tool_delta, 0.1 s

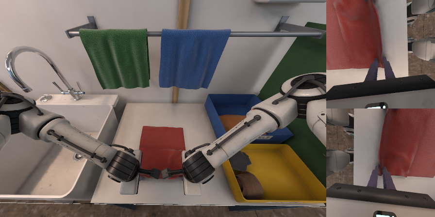R 94 559 132, 1 99 15, 2 -15 99, 16. L -106 559 135, 0 99 15, -2 15 -99, 20. Base. Head 0 45. Camera 1358, 0 71 71, 100 0 0

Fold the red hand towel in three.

R500501501500500500496 L500499500500500500496 B500500500 E501500
